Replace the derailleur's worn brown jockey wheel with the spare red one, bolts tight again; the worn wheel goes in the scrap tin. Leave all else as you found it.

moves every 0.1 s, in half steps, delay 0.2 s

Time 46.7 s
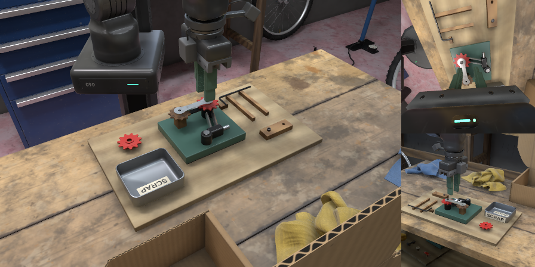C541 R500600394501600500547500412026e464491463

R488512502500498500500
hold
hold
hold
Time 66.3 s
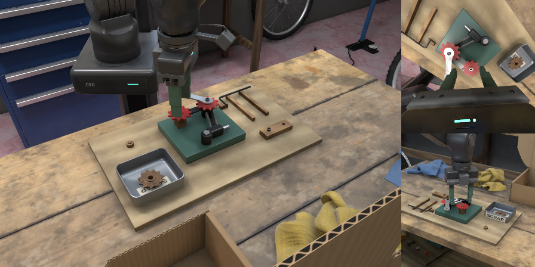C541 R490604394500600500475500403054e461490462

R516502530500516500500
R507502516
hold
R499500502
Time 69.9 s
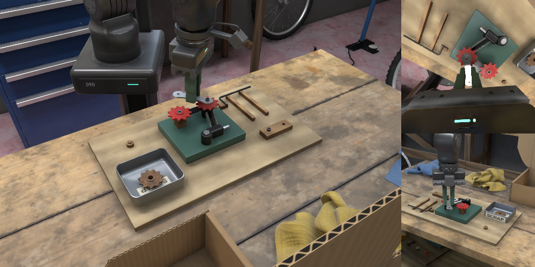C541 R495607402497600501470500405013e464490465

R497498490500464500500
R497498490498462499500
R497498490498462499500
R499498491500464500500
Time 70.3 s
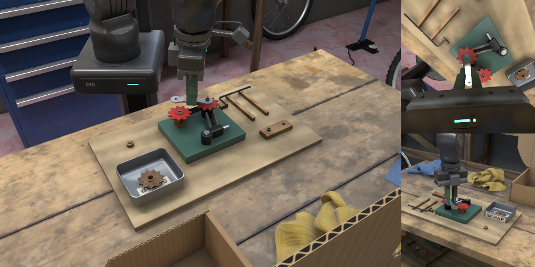C541 R494607400496600501498501400013e464491464

R501498492500464500500
R501498492500462500500
R501498492500462500500
R504498491500464500500
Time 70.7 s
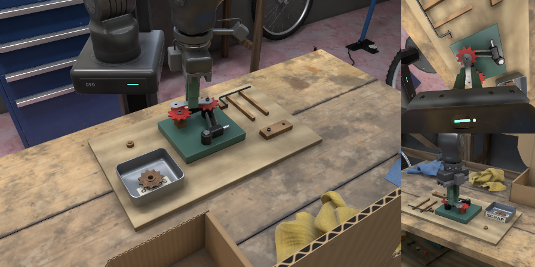C541 R494607397496600499527500404013e464491463

R502498494499472497500
R499500497
R497500501501498498500
hold
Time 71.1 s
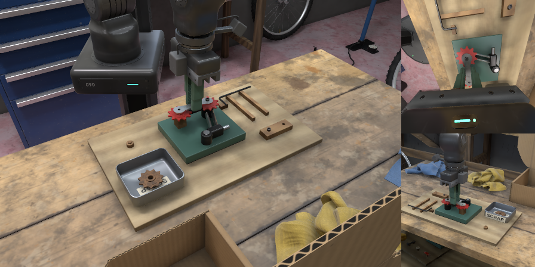C541 R495607395497600499551500414013e465492462

hold
hold
R497498501500500500510
R497498501500500500505
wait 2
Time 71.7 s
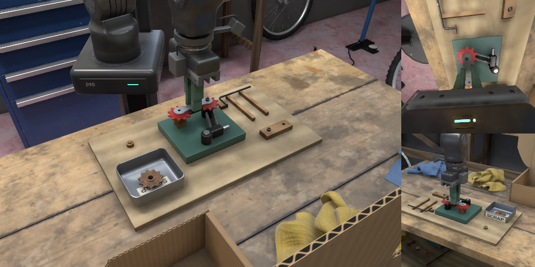C541 R495607395498600499552500415013e465492462

R499492502
R502480501500502500500
R516468498501512498500
R540462496499530497500
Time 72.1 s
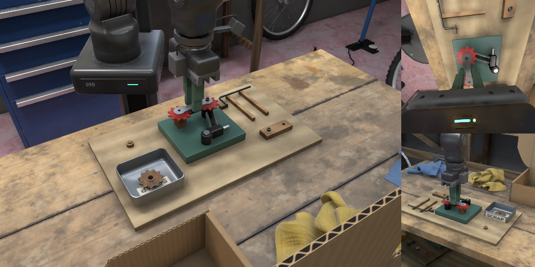C541 R495607395498600499552500415018e464492462

R561468492498554499500
R573482490500576500500
R575494489501588498500
R573500490499592497500
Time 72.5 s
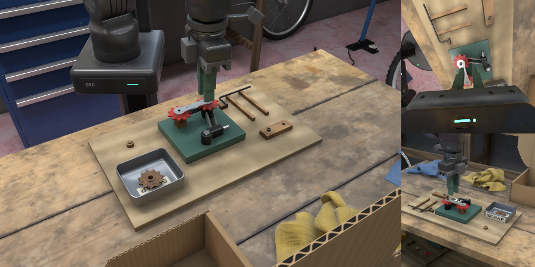C541 R504600394499600499531499405018e466492463

R568502490499592497500
R568504490499592497500
R566516492501586498500
R556534494501578498500
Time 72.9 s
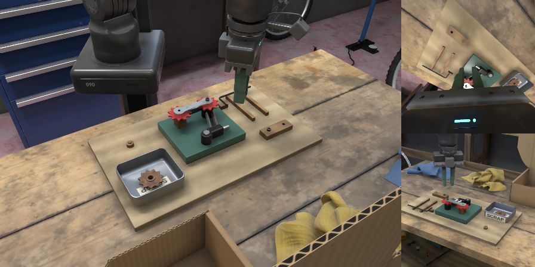C541 R520600391499600500463499407018e475497459

R541546495501560498500
R520548497499538497500
R506540500498520499500
R501528503
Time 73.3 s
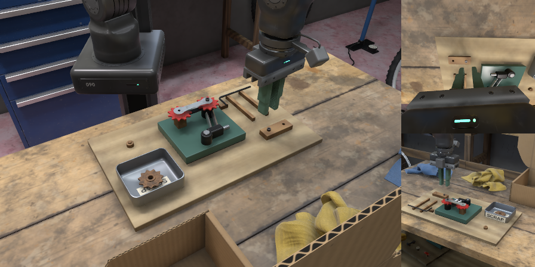C541 R533607389499600500418500442018e484504455

R499516502
R497504501501500498500
R497500503
hold
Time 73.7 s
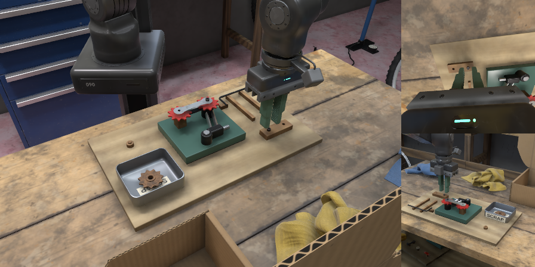C541 R534614389500600500413499450018e487507453

hold
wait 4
R499506502
R499514502
R499516502
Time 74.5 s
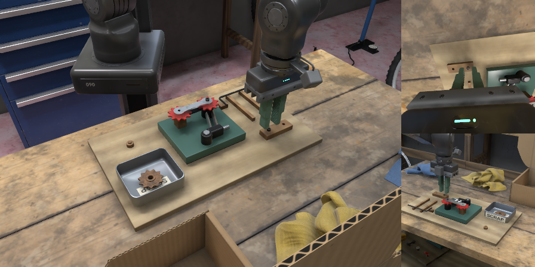C541 R534614389500600500413500450018e487507453

R497514501
hold
hold
hold
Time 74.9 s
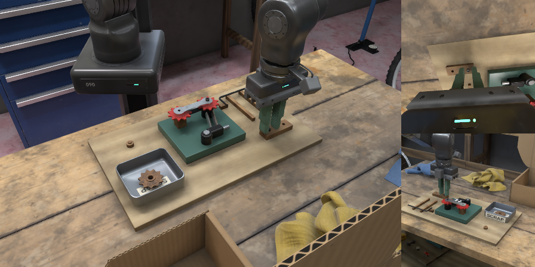C541 R534617389500600500413500450018e488508452

R499498502
hold
hold
R499498502
hold
hold
R499498504500500500482
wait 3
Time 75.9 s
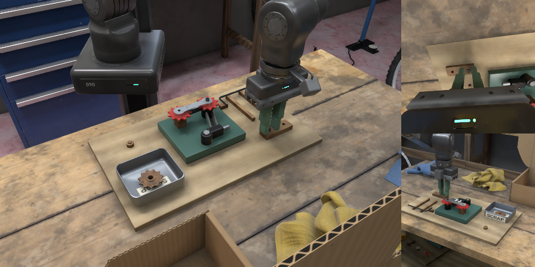C541 R534618389500600500413500450018e488509452

hold
hold
R497496501
R497492501
R499486502
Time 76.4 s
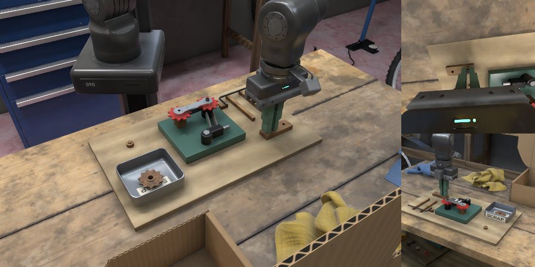C541 R534618389500600500413500450007e488509452

R499482502
R497482501
R497476501500496500500
R497464501500488500500
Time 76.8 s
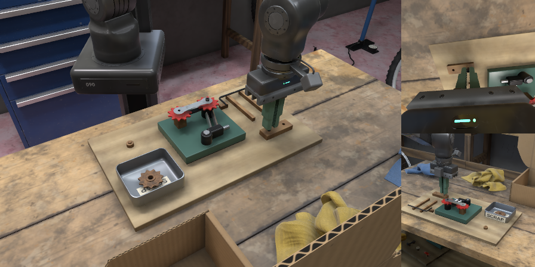C541 R534615389500600500413500450006e487508453

R493444502500464500500
R486432503500436500500
R473440504500418500500
R460456504500408500500
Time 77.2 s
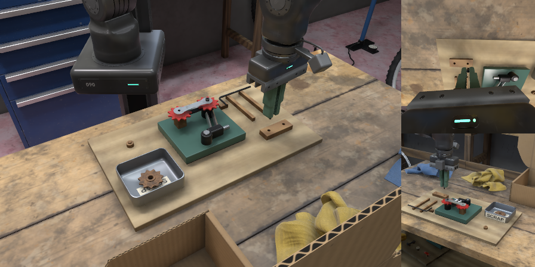C541 R534606389500600500425500433006e485505455

R454472503500404500500
R452484502500404500500
R454494503500404500500
R454496503500404500500
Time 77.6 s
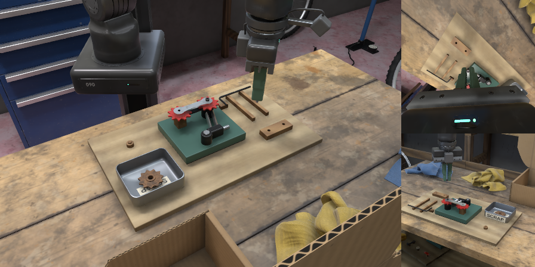C541 R525597390500600500486500401006e478499458

R454498503500404500500
R454498503498402499500
R454498503498402499500
R454498503500404500500
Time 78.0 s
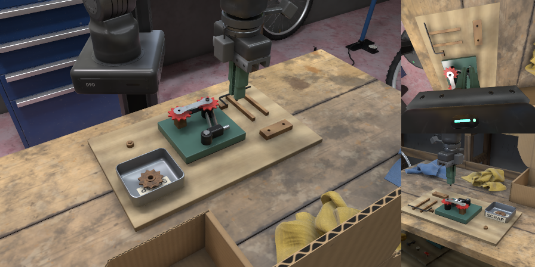C541 R515597390500600501556500417006e472496460

R450498502500404500500
R447500505500402500500
R440498504500404500500
R434500504500410500500
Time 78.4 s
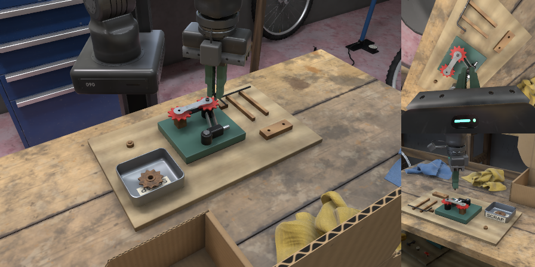C541 R505597390500600500597500478006e467493461

R436506505500432500500
R447512505500458500500
R467516502500480500500
R485516500498492499500
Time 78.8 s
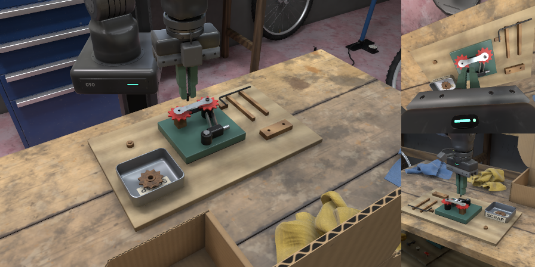C541 R491598391500600501594500535006e461490463

R495510502
hold
hold
hold
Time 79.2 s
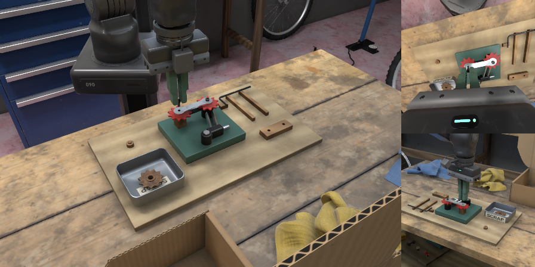C541 R488601391500600500591500541006e459490462

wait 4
R499502502
R499506502
R499508502
R497508501
R497506501
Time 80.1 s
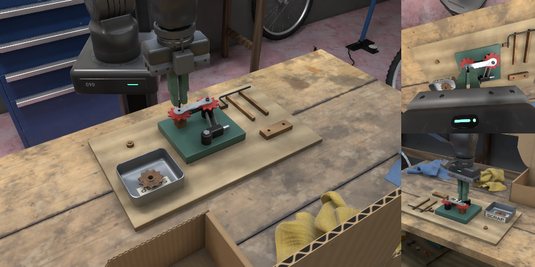C541 R488602391500600500591500541006e460490462

R497506501
R499508504
R499510504
R499510502
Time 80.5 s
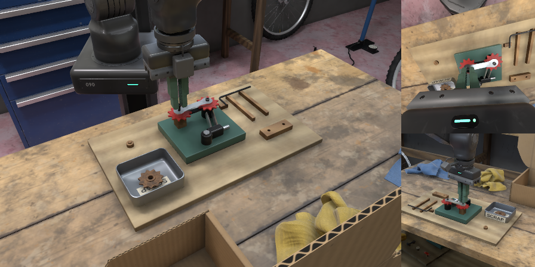C541 R488604391500600500591500541006e460491461

hold
hold
R499500502500550500500
R499500502500600500500
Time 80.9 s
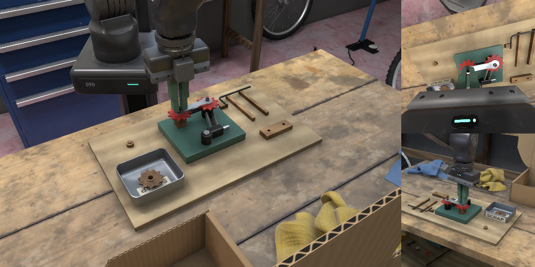C541 R488605391500600500591500541007e461491460

R499500502500614500500
R499500502500616500500
R499500502500616500500
R499500502500616500500
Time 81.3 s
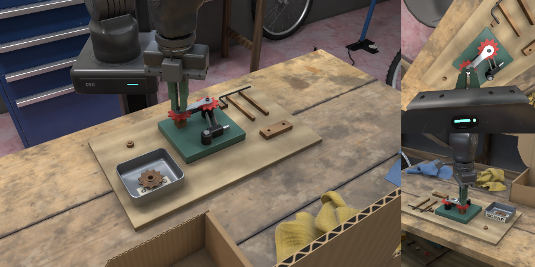C541 R488605391500600500596500472006e461491460

R499500502500616500500
R499500502500616500500
R499500502500616500500
R499500502500616500500
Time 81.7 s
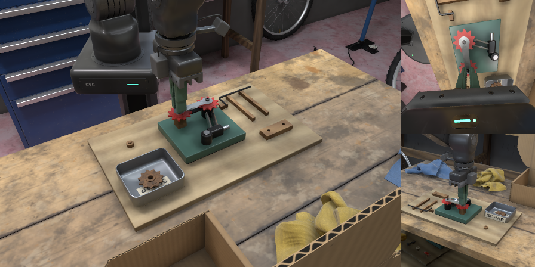C541 R488605391500600500539500408006e461491460

R499500502501616498500
R499500502501616498500
R499500502500616500500
R499500502500616500500
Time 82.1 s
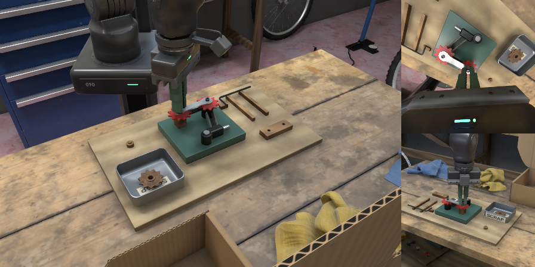C541 R488605391500600500453500412007e461492460

R499500502500616500500
R499500502500616500500
R499500502500616500500
R499500502500616500500
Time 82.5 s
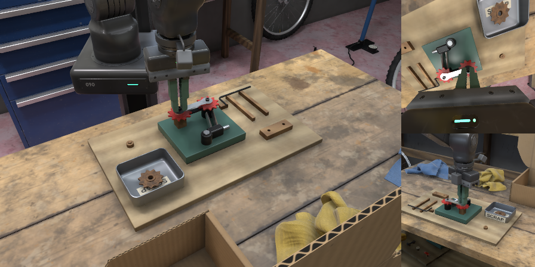C541 R488605391500600500402500481006e461492460

R499500502498616499500
R499500502498618499500
R499500502500616500500
R499500502500616500500
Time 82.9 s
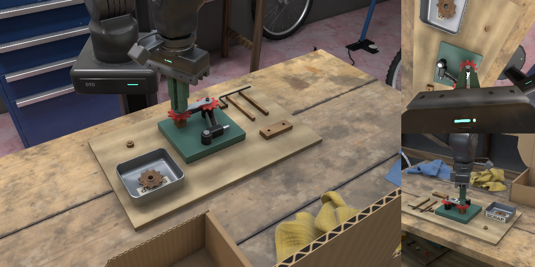C541 R488606391500600500423500564007e461491460

R499500502500616500500
R499500502500608500500
R497500501498568499500
hold
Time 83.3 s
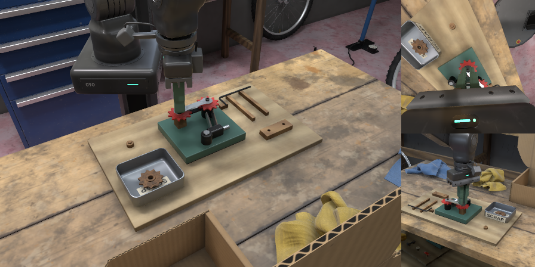C541 R488606391499600500491500600006e461492460

hold
R499500502500500500500
hold
R499500502500500500510
R499500502500500500507
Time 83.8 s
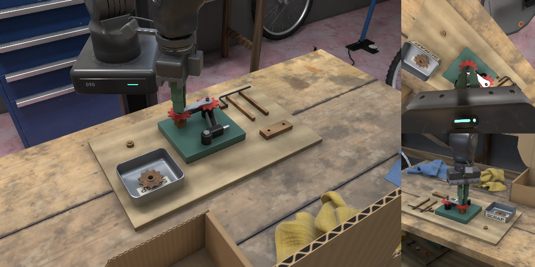C541 R488606391500600500521500598006e461492460

hold
hold
R497500501501492498500
R497498501501450498500
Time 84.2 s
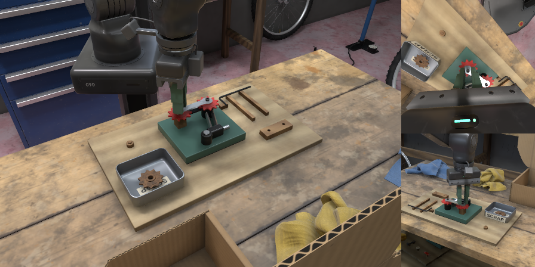C541 R489606391500600500521500598013e461492460

R497498501500408500500
R499498502500390500500
R499498502500386500500
R499498502500386500500
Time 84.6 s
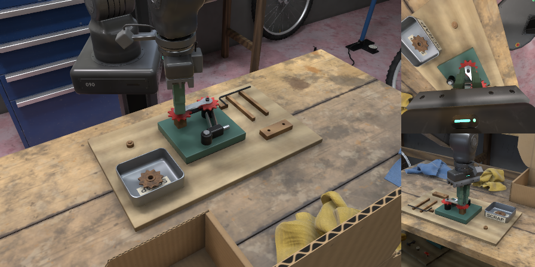C541 R488606391500600500474500597014e461492460

R497498503500386500500
R497498503500386500500
R497498501500386500500
R499498502500386500500
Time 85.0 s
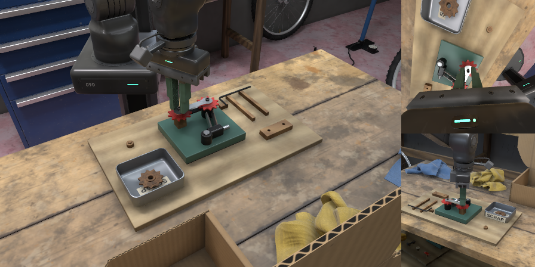C541 R488606391500600500409500542014e461492460

R499498502500388500500
R499498502501386498500
R497498501501386498500
R497500501500386500500
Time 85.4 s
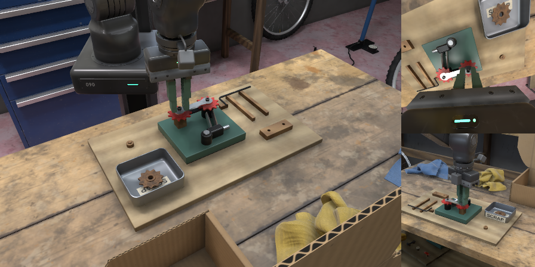C541 R488606391500600500409500458014e461492460

R499498502500386500500
R499498502500386500500
R497498501498386499500
R499498502498386499500
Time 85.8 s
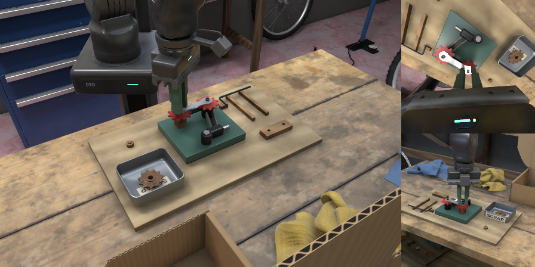C541 R488606391500600501474501403014e461492460

R499498502500386500500
R499498502500386500500
R497500501500388500500
R497498503500388500500
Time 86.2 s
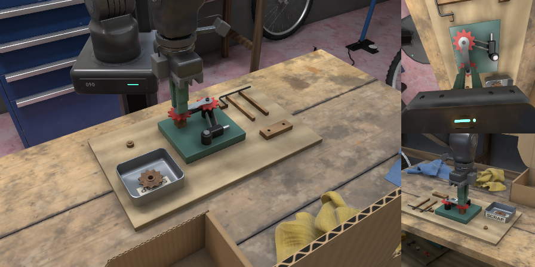C541 R489606391500600500558500418014e461492460

R497498501500386500500
R499498502500386500500
R499498502500394500500
R499498502500434500500
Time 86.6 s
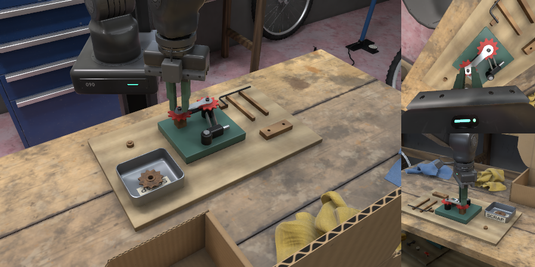C541 R488606391500600500600500491014e461492460

hold
R497500501501496498500
hold
hold
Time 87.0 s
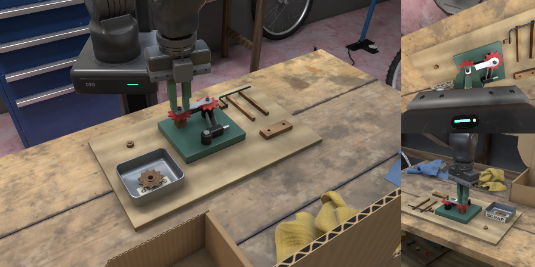C541 R489606391499600500595500531013e461492460

R499498504498502499486
hold
hold
hold
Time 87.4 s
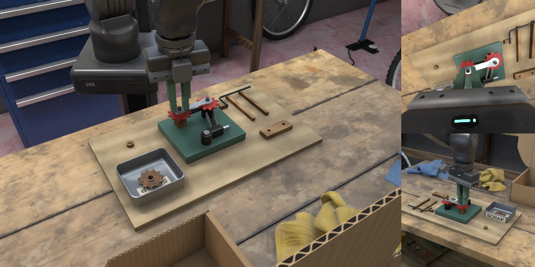C541 R488606391500600500595500531012e461492460

R500498500500508500500
R500498500500548500500
R500498500500590500500
R500498500500610500500
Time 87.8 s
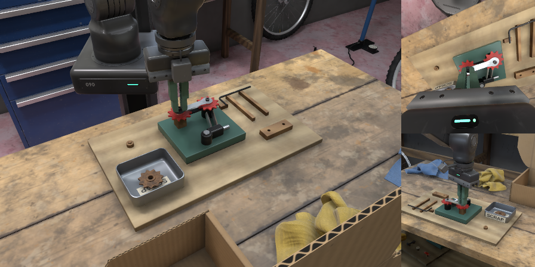C541 R488606391500600500597500524007e461491460

R497498501500616500500
R497498501500616500500
R497498501499614502500
R497498501499614502500
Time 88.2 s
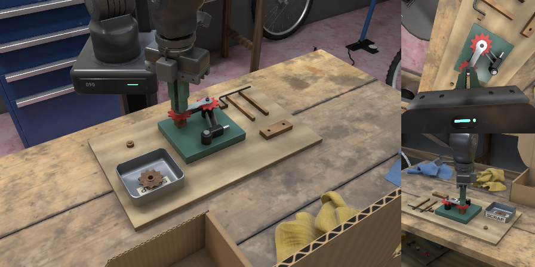C541 R488606391500600500583500444006e461492460

R497498501500614500500
R497498501500614500500
R497498501500614500500
R497498501500614500500
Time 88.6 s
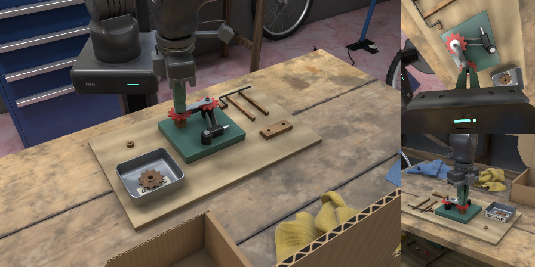C541 R489606391500600500510500401006e461492460

R497498501500614500500
R497498503500614500500
R497498503500614500500
R499498504500612500500
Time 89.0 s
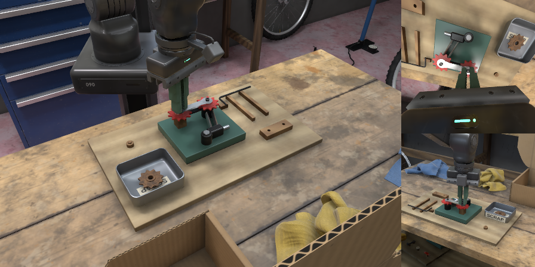C541 R488606391500600500430500428006e461492460

R499498504500612500500
R499498504500614500500
R499498504500614500500
R499498504500614500500
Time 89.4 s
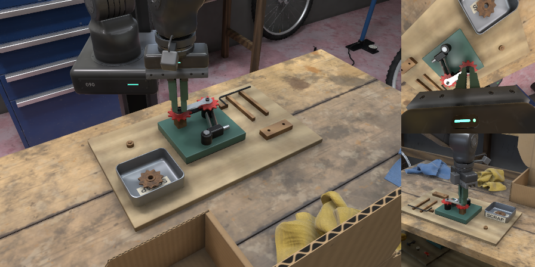C541 R488606391500600500400500496006e461491460

R499498504500614500500
R499498504500614500500
R499498504501614498500
R499498502501614498500
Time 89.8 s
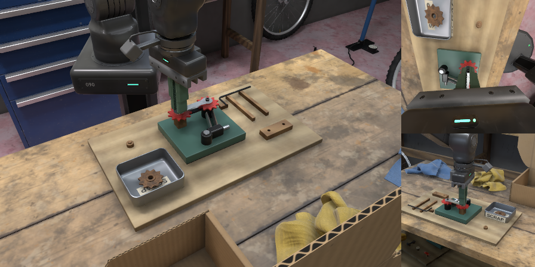C541 R488606391500600500441500581006e461491460

R499498502500606500500
R499498502500566500500
hold
hold
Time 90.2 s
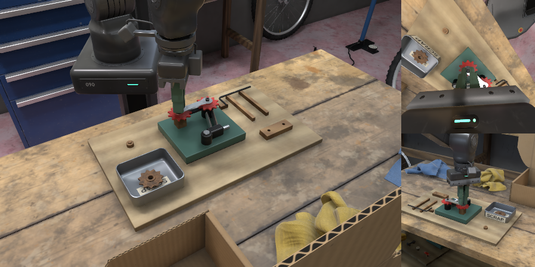C541 R488606391500600500517500599007e461492460

hold
R499498502500500500510
R499498502500500500507
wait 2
R499498502500474500500
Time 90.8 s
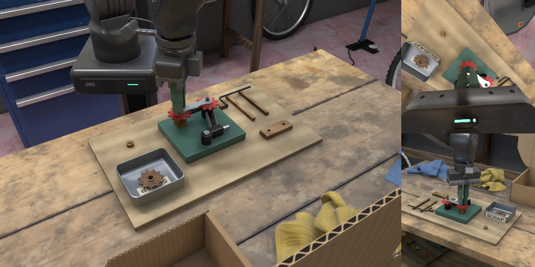C541 R488606391500600500521500598015e461492460

R499498502500428500500
R497498501500398500500
R497500503500388500500
R497500503501386498500
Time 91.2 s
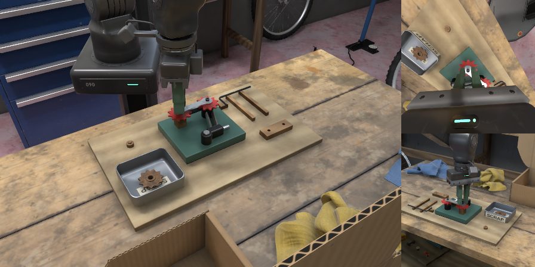C541 R489606391500600500495500600014e461492460

R499498502501386498500
R500498500500386500500
R499498502500386500500
R497498501500386500500
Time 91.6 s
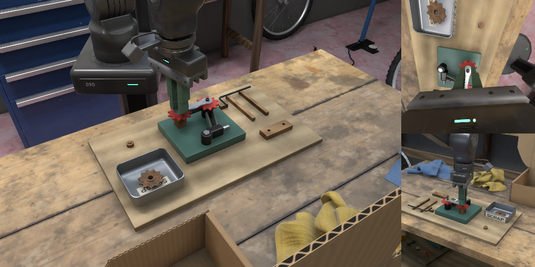C541 R488606391500600500428500569014e461492460

R497498501500386500500
R499498502500386500500
R499498504500386500500
R497498503500386500500
